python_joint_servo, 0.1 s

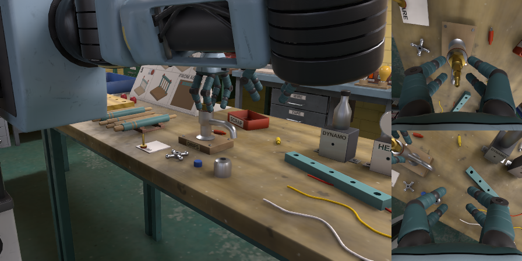R joints 93 88 -76 135 -85 79 -71, 404 -264 1048, 35 20 -91, 49 -87 0, 37, tips 18 -26 131, 19 27 131, -19 26 131, -19 -26 131. L joints 90 5 -85 81 89 -95 -98, 447 -56 978, 0 0 -100, 99 10 0, 37, tips 19 27 131, 19 -27 131, -19 -27 131, -19 27 131. Torso joints 684. Base. Camera -170 -652 1174, 65 69 -30, 73 -68 1
right.servo_j([1.621, 1.537, -1.319, 2.360, -1.491, 1.387, -1.236])
right.gripper.move(0.037)
right.move_thumb(0.018, -0.026, 0.131)
right.move_index(0.019, 0.027, 0.131)
right.move_middle(-0.019, 0.026, 0.131)
right.move_ring(-0.019, -0.026, 0.131)
left.servo_j([1.566, 0.089, -1.482, 1.420, 1.553, -1.659, -1.711])
left.gripper.move(0.037)
left.move_thumb(0.019, 0.027, 0.131)
left.move_index(0.019, -0.027, 0.131)
left.move_middle(-0.019, -0.027, 0.131)
left.move_ring(-0.019, 0.027, 0.131)
torso.move(0.684)
base.move(0.000, 0.000, 0.000)

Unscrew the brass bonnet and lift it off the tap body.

right.servo_j([1.622, 1.536, -1.318, 2.359, -1.489, 1.389, -1.236])
right.gripper.move(0.036)
right.move_thumb(0.018, -0.027, 0.131)
right.move_index(0.019, 0.026, 0.131)
right.move_ring(-0.019, -0.026, 0.130)
left.servo_j([1.568, 0.110, -1.484, 1.473, 1.561, -1.652, -2.229])
left.gripper.move(0.038)
left.move_index(0.019, -0.026, 0.131)
